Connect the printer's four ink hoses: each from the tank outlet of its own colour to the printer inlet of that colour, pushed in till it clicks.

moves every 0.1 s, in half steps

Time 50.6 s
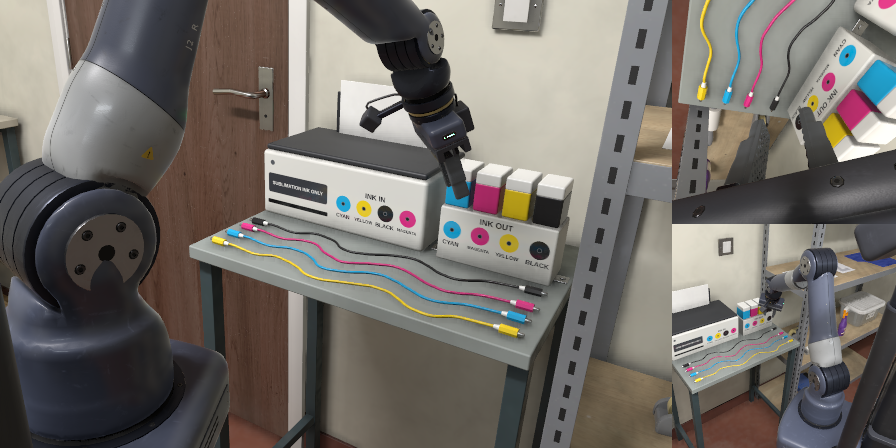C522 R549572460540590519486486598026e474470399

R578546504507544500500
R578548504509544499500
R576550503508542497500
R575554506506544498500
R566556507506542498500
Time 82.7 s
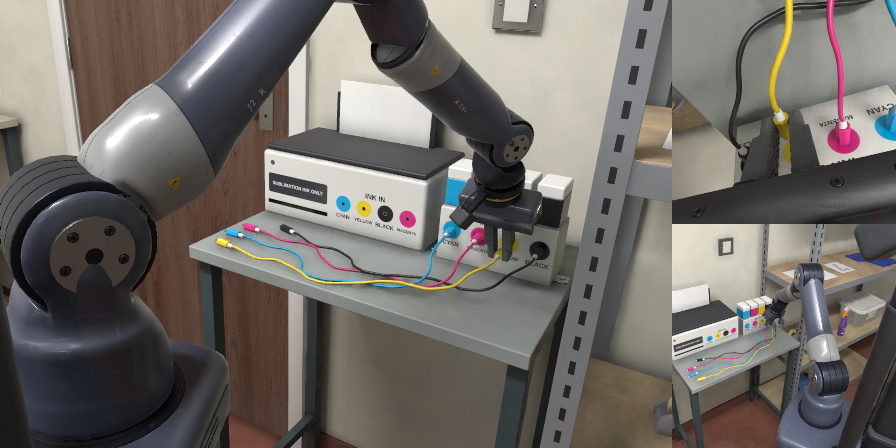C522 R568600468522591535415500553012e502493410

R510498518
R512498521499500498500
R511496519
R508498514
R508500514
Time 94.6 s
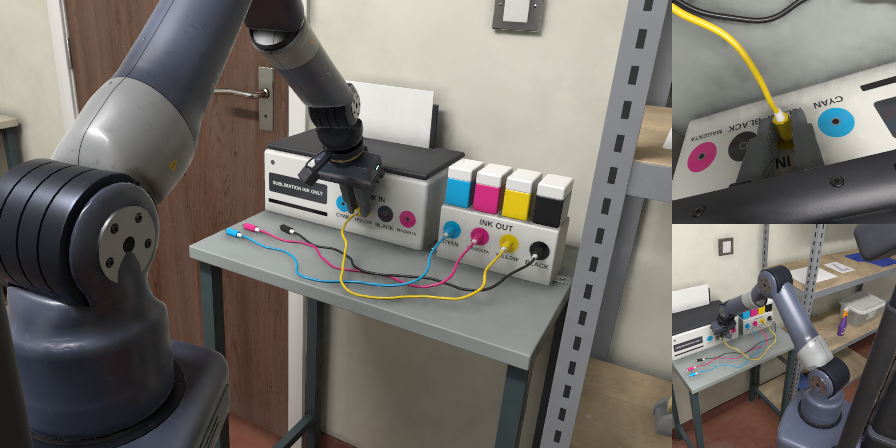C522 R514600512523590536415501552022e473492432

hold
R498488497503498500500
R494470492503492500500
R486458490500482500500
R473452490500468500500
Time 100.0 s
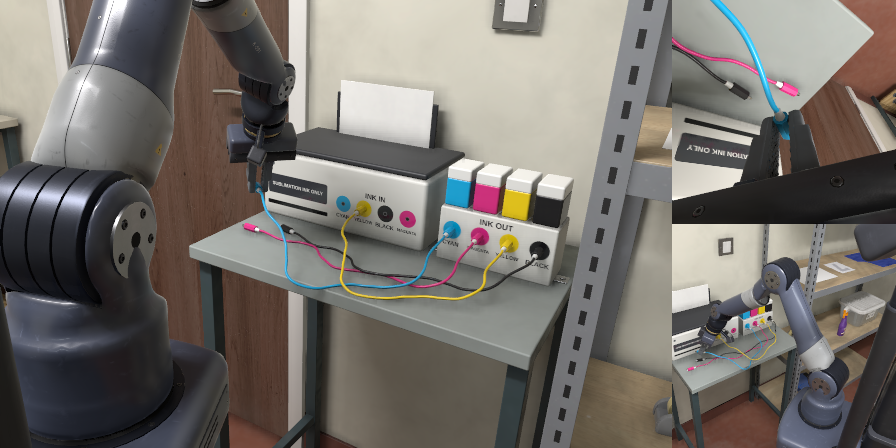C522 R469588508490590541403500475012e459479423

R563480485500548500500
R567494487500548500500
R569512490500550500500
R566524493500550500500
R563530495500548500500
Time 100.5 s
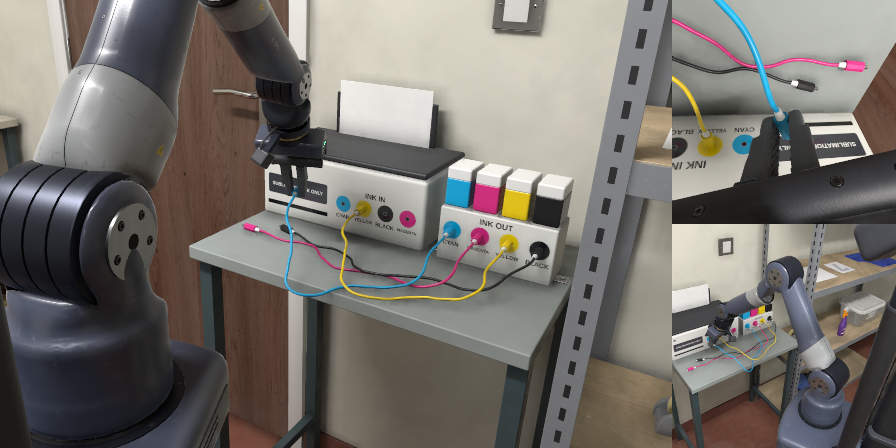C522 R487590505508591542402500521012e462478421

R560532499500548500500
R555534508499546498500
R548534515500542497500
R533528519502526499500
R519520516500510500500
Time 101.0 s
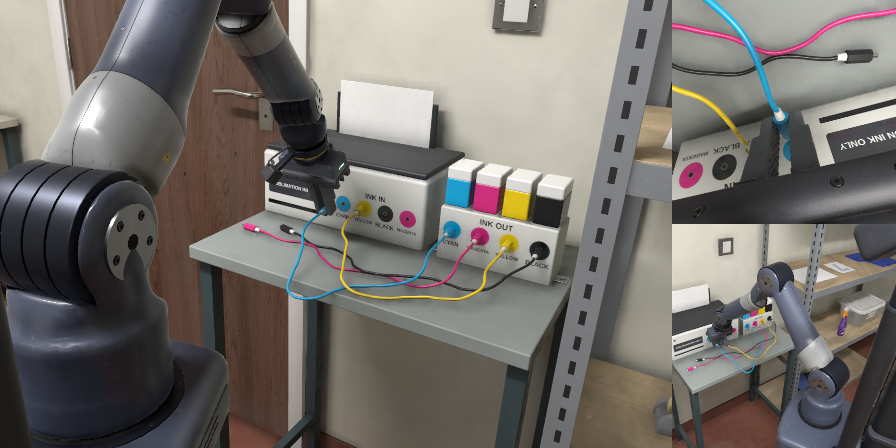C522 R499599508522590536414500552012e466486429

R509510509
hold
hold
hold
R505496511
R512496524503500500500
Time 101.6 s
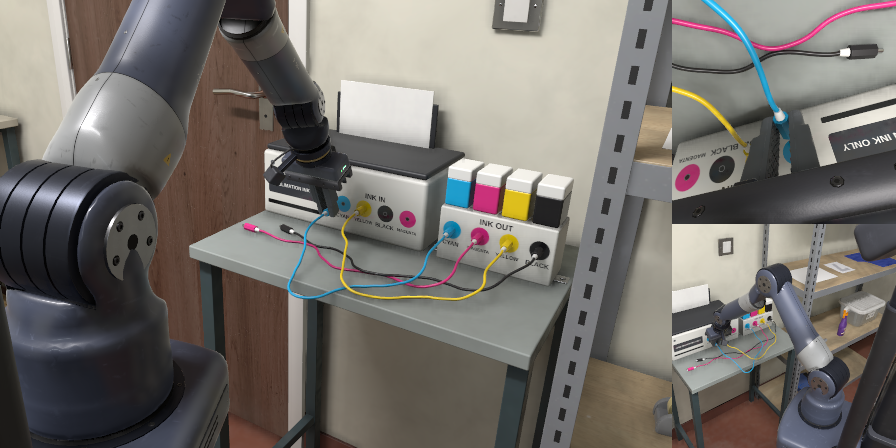C522 R500600510522591536415500552012e466488431

R514498524
R513498518
R510498515
R509498513
R508498514
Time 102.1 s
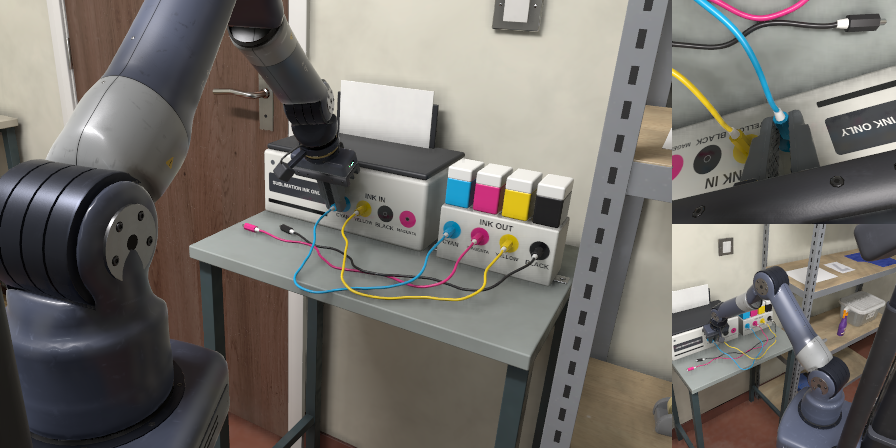C522 R504600516522590537415500552013e468491434

R508498514
R510498518
R511498519
R505498511
R499496498
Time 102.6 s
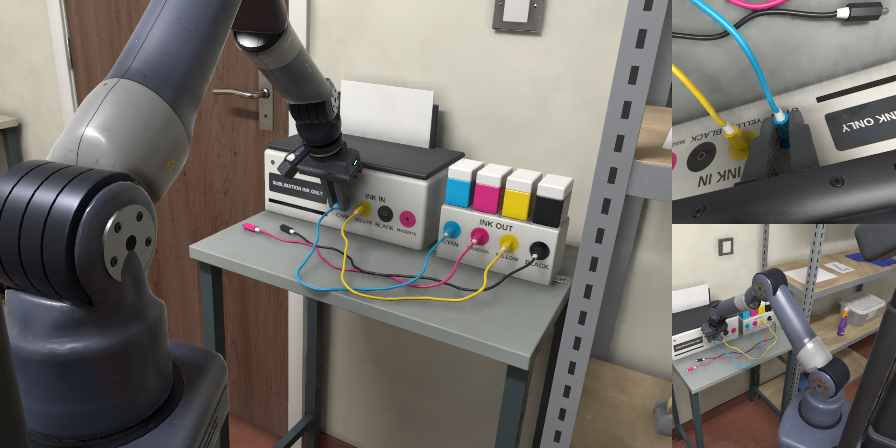C522 R505600518522591536415500552012e469493435

R497496495
hold
hold
R498496497500500500512
hold
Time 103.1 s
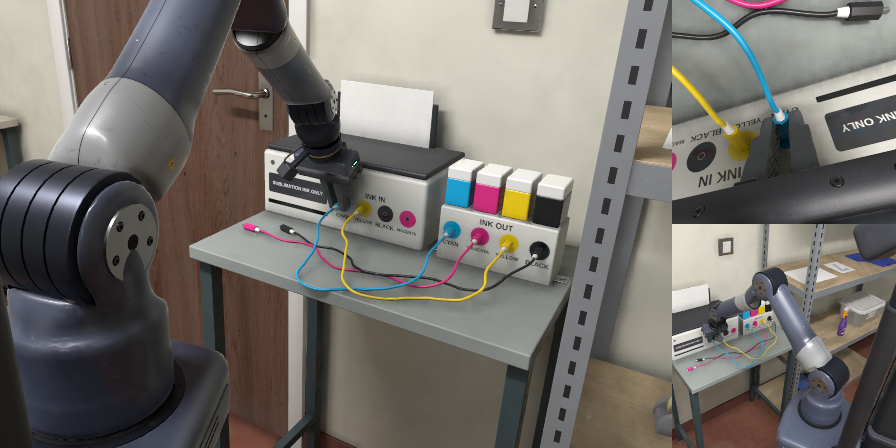C522 R505600518522590537415500552017e469492435

hold
hold
R498488497500498500500
R494470492500492500500
R488458489500480500500
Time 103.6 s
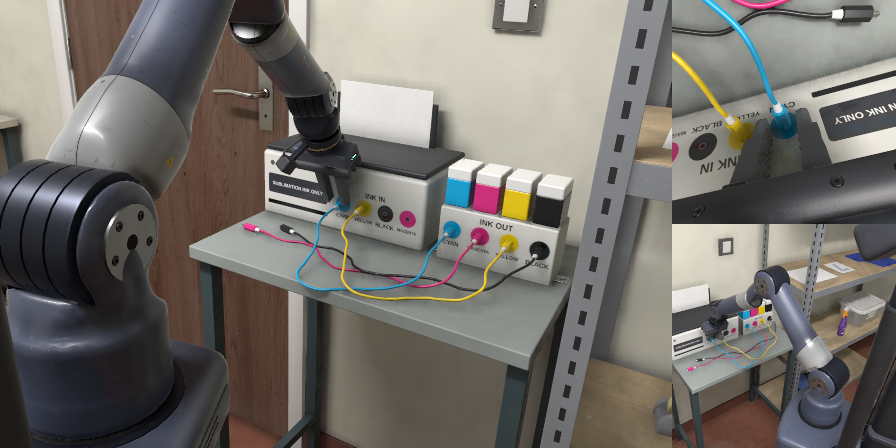C522 R504597517521590537413500550024e468490433

R479458491500464500500
R467464494500452500500
R453474496500448500500
R446486499500448500500
R443496499500446500500
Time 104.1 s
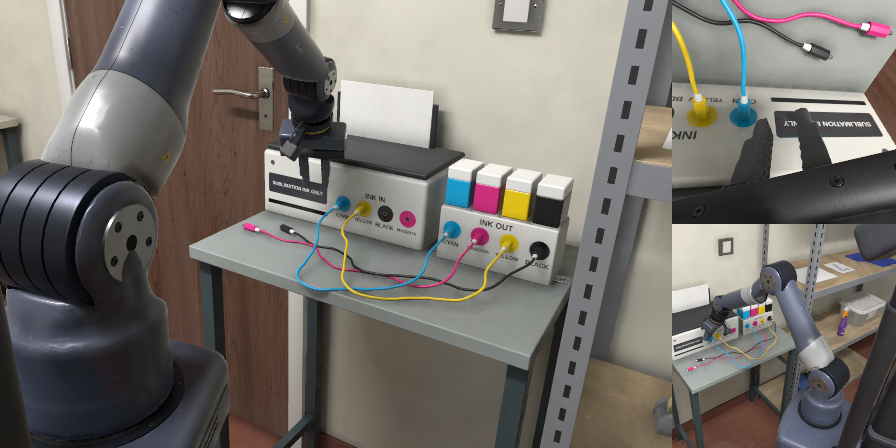C522 R492589516502590543400500505024e467485428

R443502499500446500500
R441502500500448500500
R441506500500448500500
R446510499500448500500
R447516498500446500500
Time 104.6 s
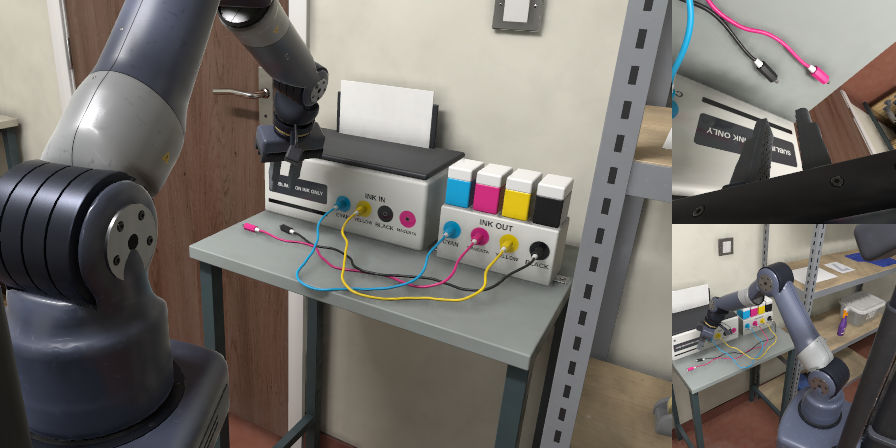C522 R478591516484590539408501461024e465486430

R447520498500448500500
R453526496500450500500
R459530494500450500500
R465532495500456500500
R473532497500470500500
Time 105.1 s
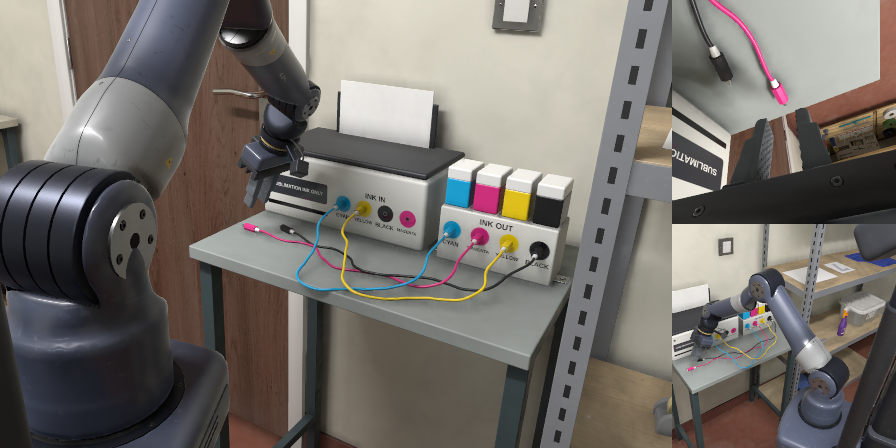C522 R465599516467591526438501421024e465492436

R483524497501484502500
R493508497
R499498498500500500500
hold
hold
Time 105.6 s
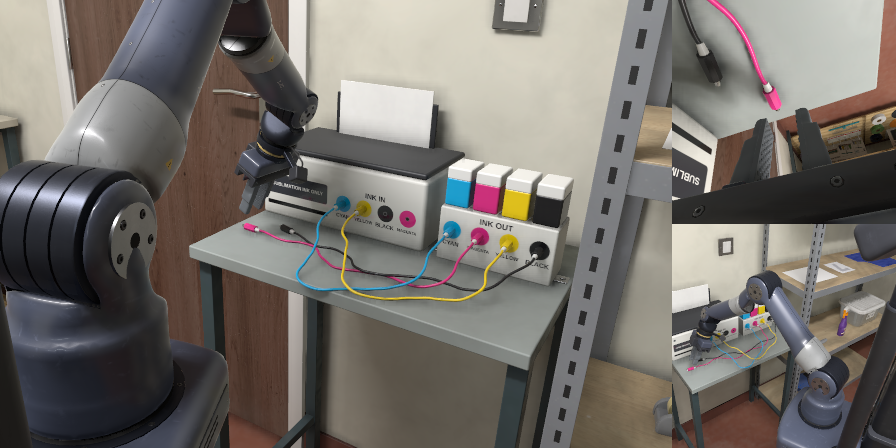C522 R463602516466591525442500419024e465495438

R501514504
R501530512500498500500
R500542514
R501542512
R499536506
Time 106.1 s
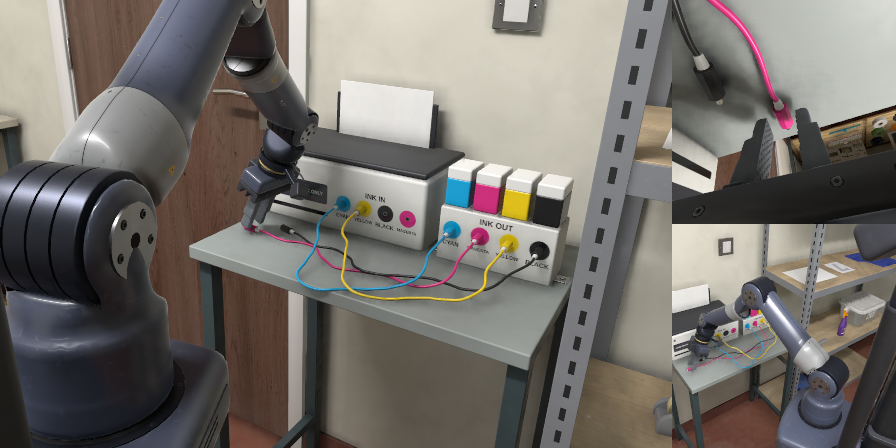C522 R463611519465591524443500418024e466501443

R500522500
R500512497
hold
hold
R502498499500500500476
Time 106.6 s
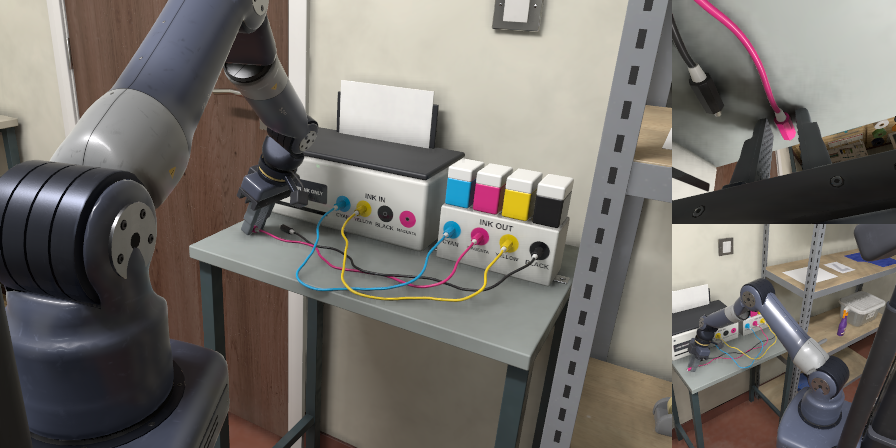C522 R463614519465591525443500418023e466503444

hold
R499498498
hold
hold
hold
R500480497500504500500
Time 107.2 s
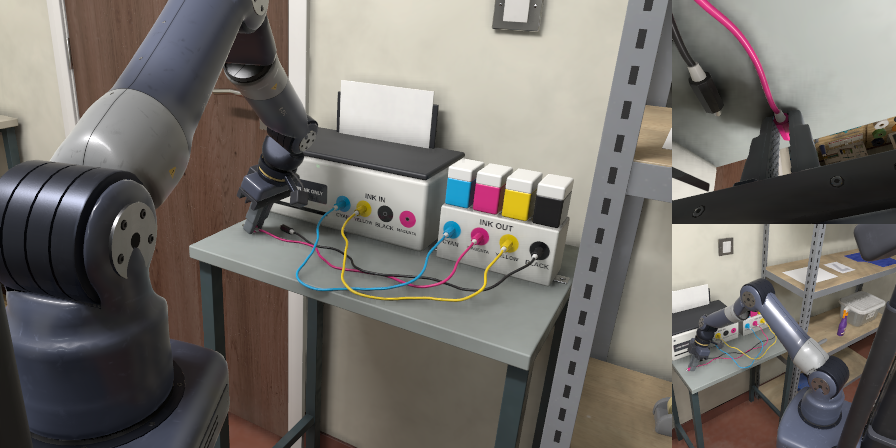C522 R463613519466591524442500418012e466503444

R501458494500510500500
R508438487500522500500
R519432479500534500500
R536434467500542500500
R546444458500544500500
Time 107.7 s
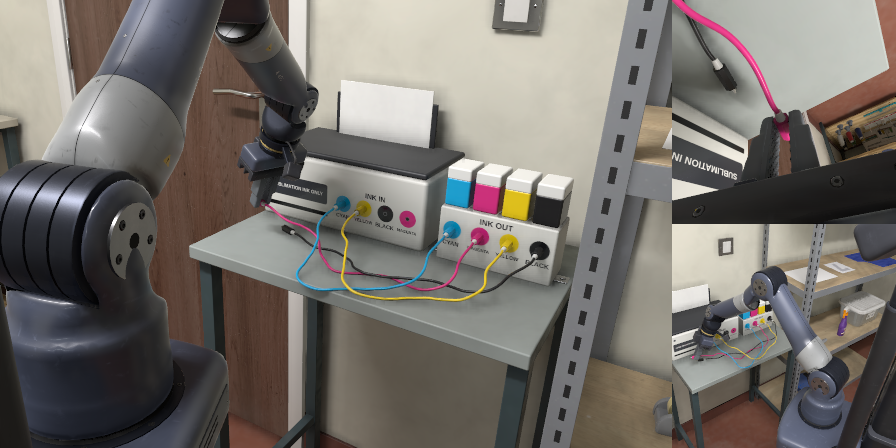C522 R468598515473591533424500435012e464490434

R553454453500542500500
R560456450500544500500
R563464451498544501500
R566470451498542501500
R571480455499542498500
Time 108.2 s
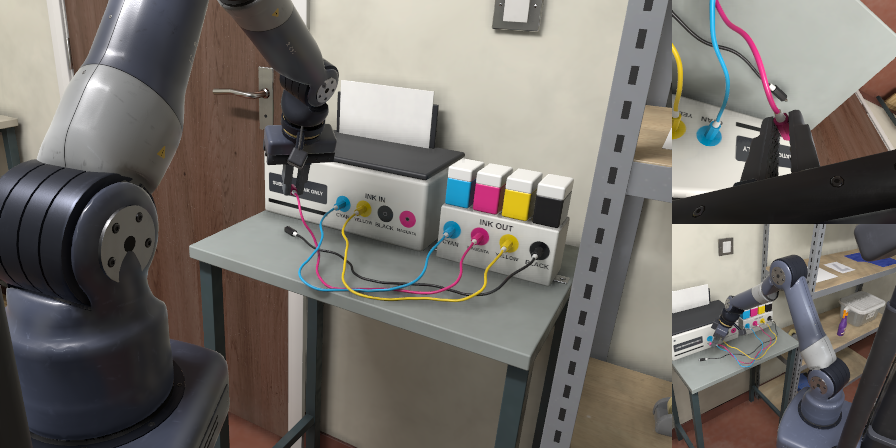C522 R484588502487590541404500471012e466478420

R578488458499544498500
R581500462500544500500
R583508466500544500500
R583518471499544498500
R580524475499544498500
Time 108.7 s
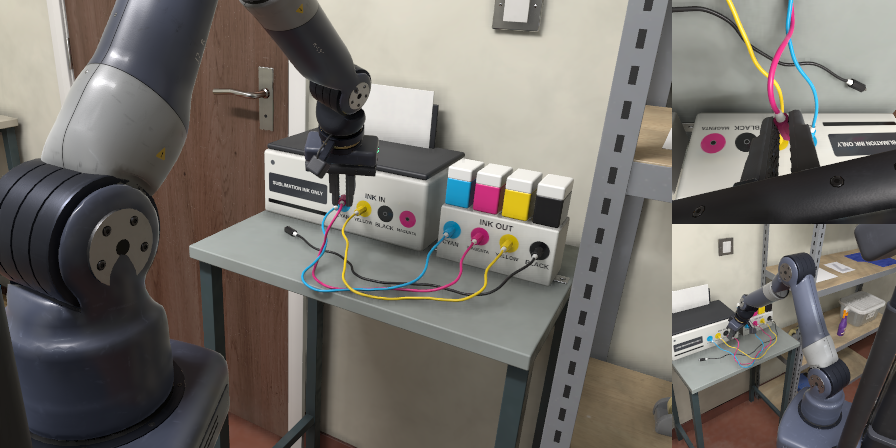C522 R508589491507591542401500517012e471477414

R582528477500544500500
R579528481500544500500
R574532494500540497500
R559534507500534497500
R540530516500522500500
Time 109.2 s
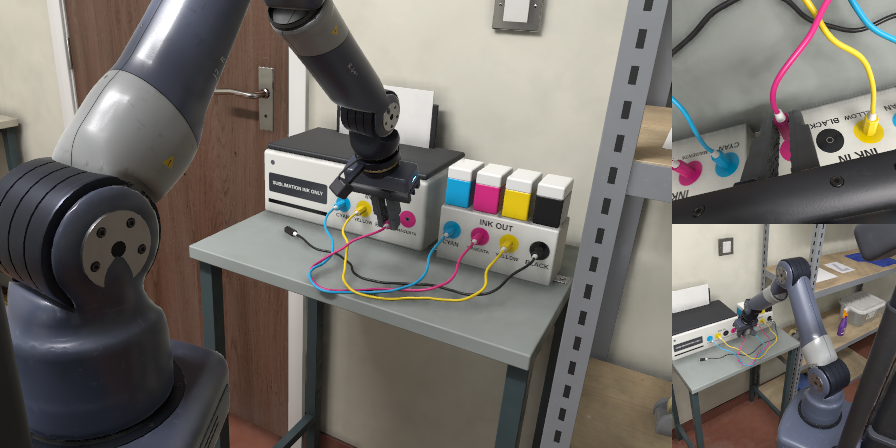C522 R527598490522591536414500551012e479483419

R520520518
R507508510
hold
R499498498
hold
hold
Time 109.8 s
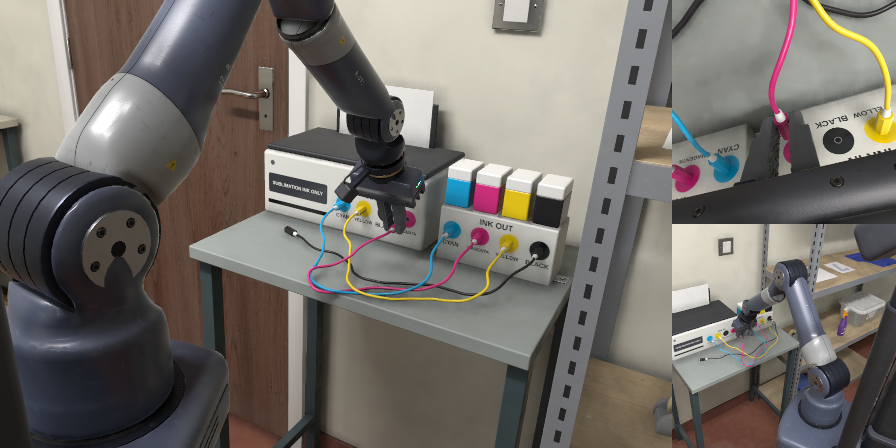C522 R529600492522591536415500552012e481486422

R502500506
R510500518
R513500522
R511500519502502499500
R509498516
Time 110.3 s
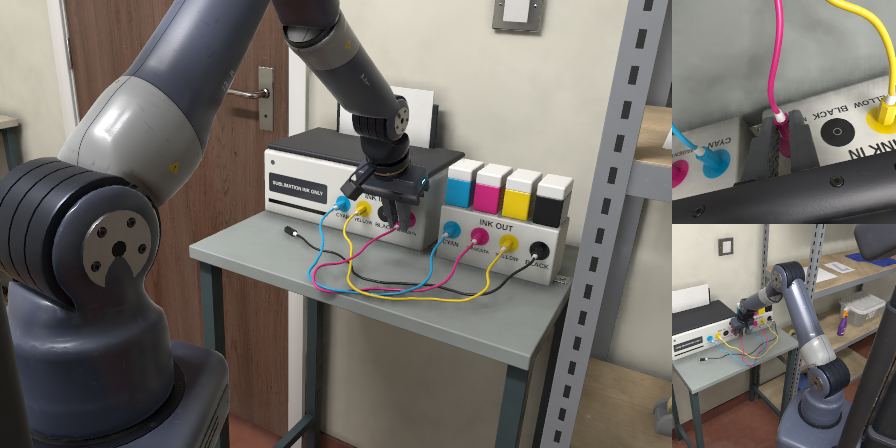C522 R531600496523590536415500553012e483489424

R508498514
R508498514
R510498515
R511498519
R512498521
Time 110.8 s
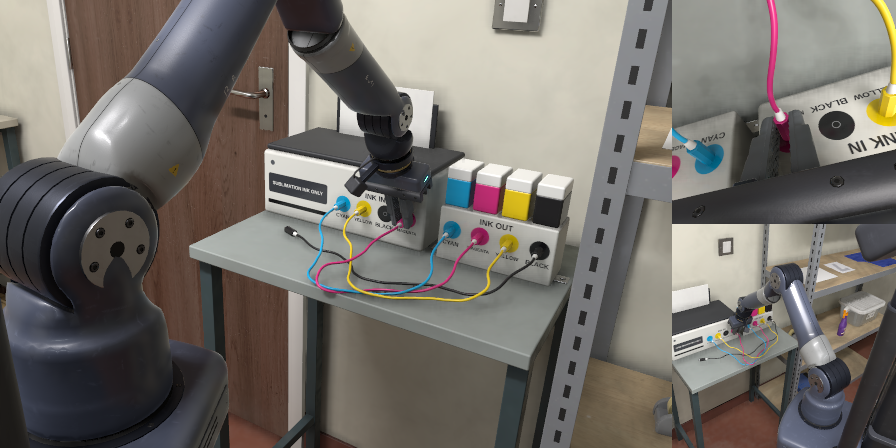C522 R533600499522591535415500553012e484491426

R509498516
R501498502
R499498498
hold
R499498498
hold
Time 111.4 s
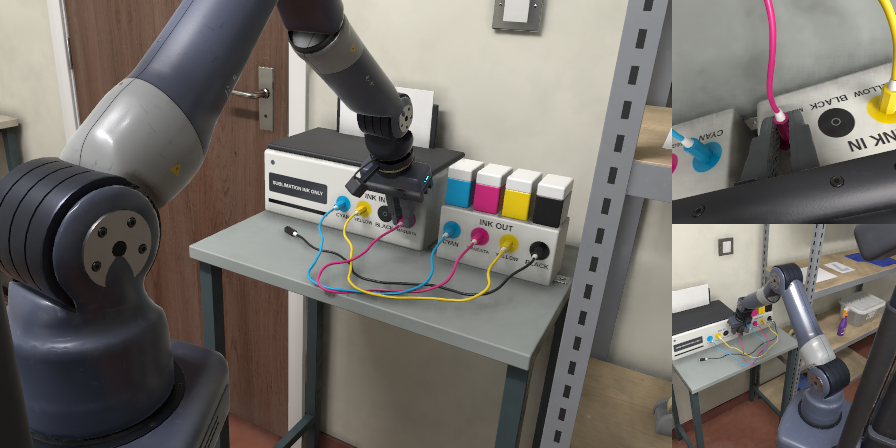C522 R533600500523590536415500553012e483491426

R499498498500500500512
hold
hold
hold
hold
R498486497500496500500
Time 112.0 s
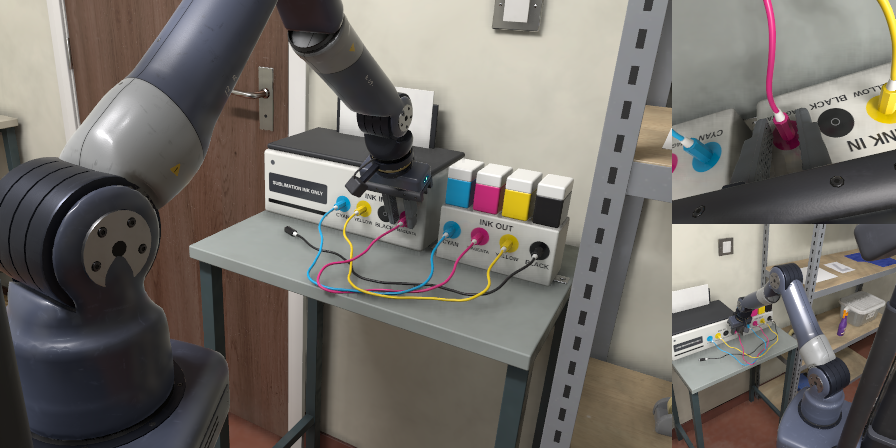C522 R533600500523590536415500553024e483491426

R494468492500492500500
R481454494500482500500
R461448500500468500500
R441462507500456500500
R427482515500454500500
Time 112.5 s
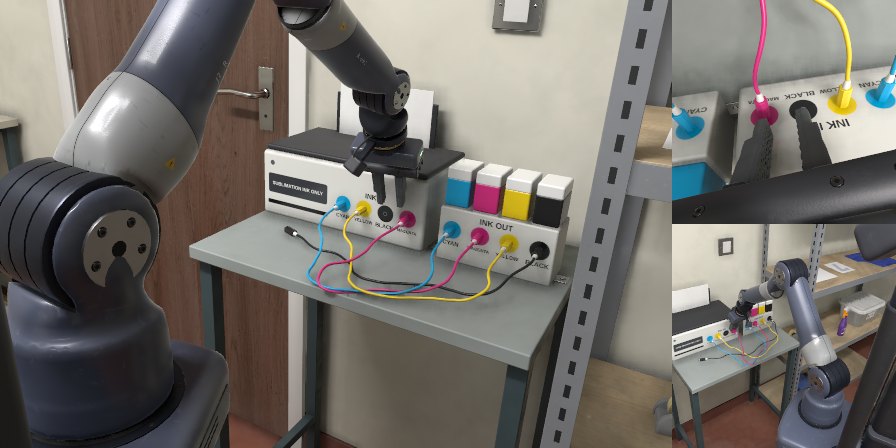C522 R525590500514590540405500532024e479484421

R420494522500452500500
R418500523500452500500
R418504523500452500500
R418506523500452500500
R422512521500452500500
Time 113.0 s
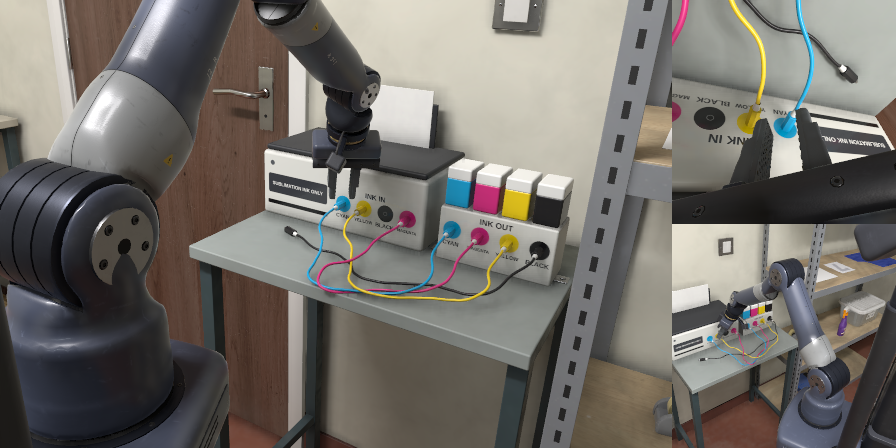C522 R503590506495591542401501487024e474484424

R422518521500452503500
R429526518500454503500
R434536514500454500500
R448540510500464500500
R466536507501476502500
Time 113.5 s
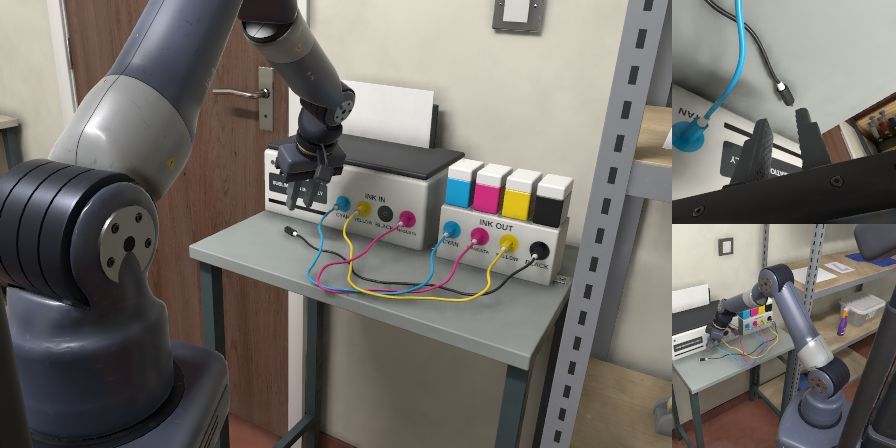C522 R485599511478591536415500448024e472490432

R481524504500486500500
R494510499500496500500
hold
R500498497
hold
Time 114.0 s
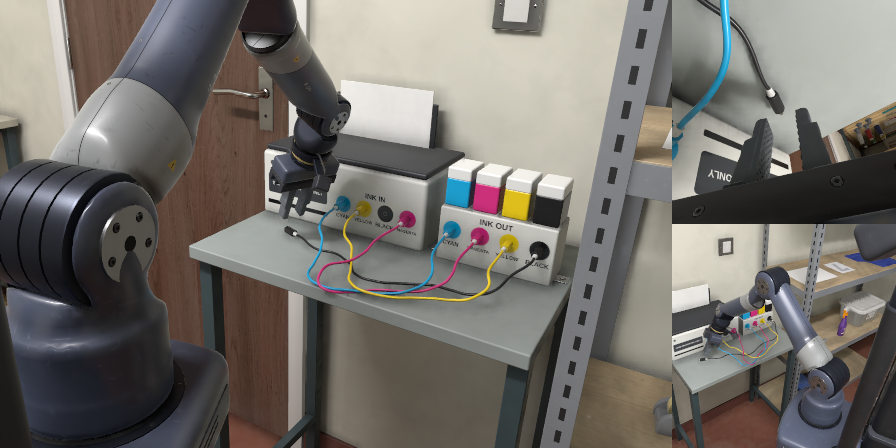C522 R482602512476591534418500443024e472492434

R500506503
R499520513502498499500
R500534517502496499500
R499542516500494500500
R499538508
